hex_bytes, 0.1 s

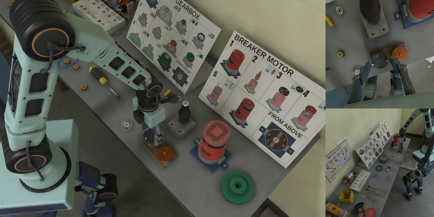R -44 935 514, 0 100 0, 61 0 -80, 68. Base. Camera 1005, 0 84 55, 100 0 0

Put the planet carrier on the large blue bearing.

7FD7FF808800800800CC5800800800
